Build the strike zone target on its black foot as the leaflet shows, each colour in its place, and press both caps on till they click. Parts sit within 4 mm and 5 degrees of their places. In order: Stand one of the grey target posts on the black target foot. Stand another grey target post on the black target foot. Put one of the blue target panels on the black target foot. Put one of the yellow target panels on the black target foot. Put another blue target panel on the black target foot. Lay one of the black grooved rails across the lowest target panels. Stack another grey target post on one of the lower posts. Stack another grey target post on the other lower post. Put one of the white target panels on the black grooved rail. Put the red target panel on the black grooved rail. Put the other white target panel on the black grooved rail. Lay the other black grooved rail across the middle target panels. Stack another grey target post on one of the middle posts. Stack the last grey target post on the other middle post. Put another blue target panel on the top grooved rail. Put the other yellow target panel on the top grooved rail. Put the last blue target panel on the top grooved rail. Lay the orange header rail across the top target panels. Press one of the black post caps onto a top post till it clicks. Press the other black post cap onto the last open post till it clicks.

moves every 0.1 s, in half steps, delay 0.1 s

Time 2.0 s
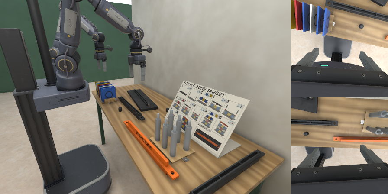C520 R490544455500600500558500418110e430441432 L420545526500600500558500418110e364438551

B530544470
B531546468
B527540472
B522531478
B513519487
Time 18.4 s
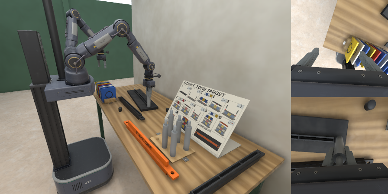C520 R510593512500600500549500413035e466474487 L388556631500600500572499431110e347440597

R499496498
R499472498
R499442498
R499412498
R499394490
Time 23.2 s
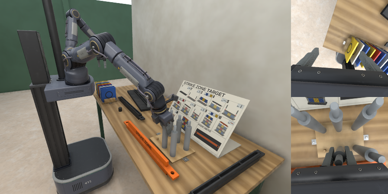C520 R530597399530594516548500412027e456497420 L388556631500600500572500431110e347440597

hold
hold
hold
R498494501
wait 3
R496470501
R496440501
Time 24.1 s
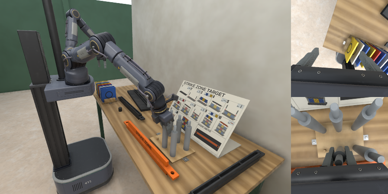C520 R531597399530594516548500412027e456497420 L388556631500600500572500431110e347440597

R496406507
R491390517
R484384538
R474396560
R466424583
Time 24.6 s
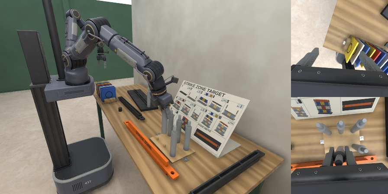C520 R528572404531594516548499412027e449474426 L388556631500600500572500431110e347440597

R459446600
R455474609
R455492614
R453504616
R451506617
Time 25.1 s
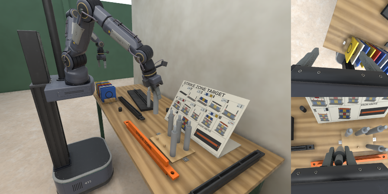C520 R519563428531594516548499412027e441459435 L388556631500600500572500431110e347440597

R453506614
R455506614
R455508616
R457508615
R459508614
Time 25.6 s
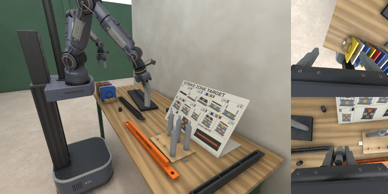C520 R506565461531594516548499412027e438450448 L388556631500600500572500431110e347440597

R461506614
R461506616
R464506617501500502500
R465508621
R466508618
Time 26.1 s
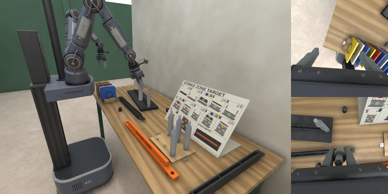C520 R496568491530594516548500412027e440446468 L388556631500600500572500431110e347440597

R468508622
R471506619
R474506623
R475506620
R476506622
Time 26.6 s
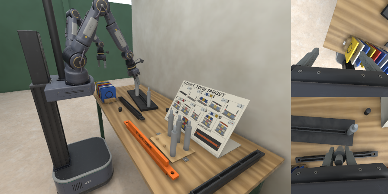C520 R489570520530594516548500412027e438447490 L388556631500600500572500431110e347440597

R477506619
R481508618
R483508620
R483508620
R484506622
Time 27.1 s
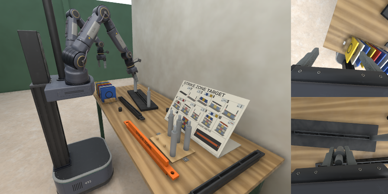C520 R484572552530594516548500412027e431453515 L388556631500600500572499431110e347440597

R484506622
R485506617
R485506619
R485506619
R487508617
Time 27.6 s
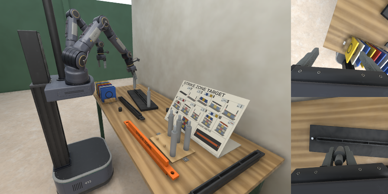C520 R479575587530594516548500412027e423468537 L388557632500600500572499431110e347440597

R485508619
R486514615
R488524602
R493538567
R497544526
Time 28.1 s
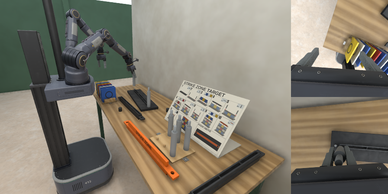C520 R475580616529594516548500412027e421489549 L388557632500600500572499431110e347440597

R501528504
hold
hold
R499496498499500498500
hold
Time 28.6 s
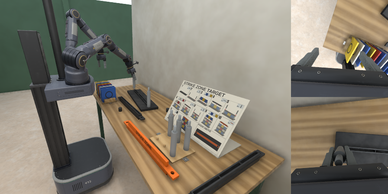C520 R475586618530594516548500412027e421492550 L388556631500600499572499431110e347440597

hold
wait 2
R501498496
R500498494
hold
hold
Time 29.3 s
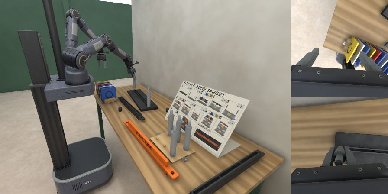C520 R475586618530594516548499412027e421492550 L388557632500600499572499431110e347440597

R499498498
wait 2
R502498499
R502502501
R500506500
R499508498
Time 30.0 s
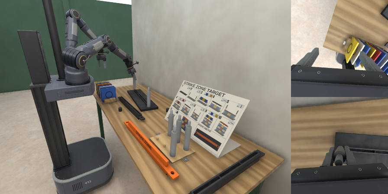C520 R476586618530594516548499412027e422493551 L388557631500600499572499431110e347440597

R499510496
R499510496
R499510498
R499510498
R499508498
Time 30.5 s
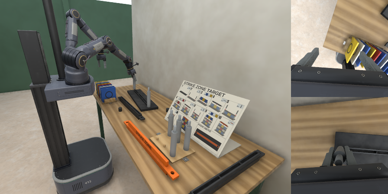C520 R476589618530594516548499412027e422495551 L388557631500600499572499431110e347440597

R499508498
R499508496
R499510498
R499508498
R499508498
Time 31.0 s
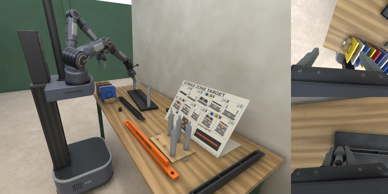C520 R476592618530594516548499412027e422497552 L388557631500600499572499431110e347440597

R499508498
R499508498
hold
R499498498
hold
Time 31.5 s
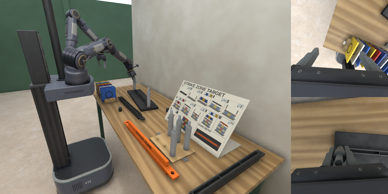C520 R476593618530594516548499412027e422498552 L388556631500600499572499431110e347440597

hold
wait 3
R499498498500500500519
R499496498
hold
hold
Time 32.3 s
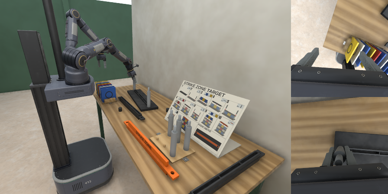C520 R476593619530594515548499412027e422498552 L388557632500600499572499431110e347440597

hold
R499494496
R499472496
R499442496
R498408494
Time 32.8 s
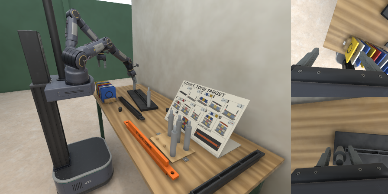C520 R476589618530594516548499412046e422493551 L388557632500600499572499431110e347440597

R500390485
R500386465501502502500
R500402437499504504500
R500428408498506507500
R498458388496506507500
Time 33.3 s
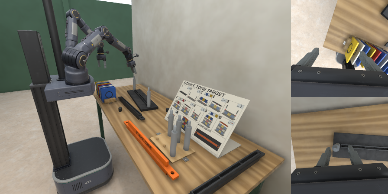C520 R476565612529594516547500412046e420475543 L388557632500600499572499431110e347440597

R498480373496508507500
R498492375497508509500
R497496371497508509500
R498496373497508509500
R496496374496508507500
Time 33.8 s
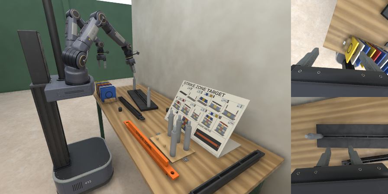C520 R476559578522597511541501409046e422453522 L388556631500600499572499431110e347440597

R499496371496508507500
R498496373497508509500
R498496373497508509500
R498496373497506509500
R497496371496506507500
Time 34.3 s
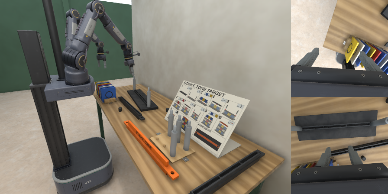C520 R475559545516599507534501406046e425444503 L388557631500600499572499431110e347440597

R498496373496508507500
R498496373497508509500
R498496373497508509500
R496496376496508507500e498488436
R496496376496508507500e494492439
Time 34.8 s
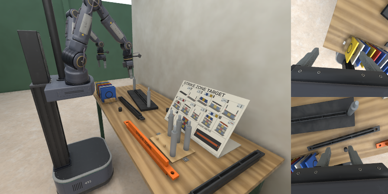C520 R475558512508600504528501404046e426439483 L388556631500600499572499431110e347440597

R496496376497506509500e494496439
R496496376497506509500e495498441
R497496384498508507500
R497496405497506505500
R498498430497504505500
